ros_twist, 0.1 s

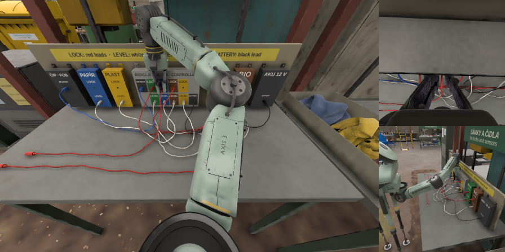R 792 130 148, 6 0 -100, 4 -100 1, 12. Base. Head 0 42. Camera 239 0 408, 74 0 -67, 0 -100 0

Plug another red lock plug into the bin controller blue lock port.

twist: {linear: {x: 0.021, y: 0.000, z: -0.002}, angular: {x: 0.00, y: 0.00, z: 0.00}}
gripper: {position: 0.000}
cmd_vel: {linear: {x: 0.000, y: 0.000}, angular: {z: 0.00}}
head: {pan: 0.00, tilt: 0.00}
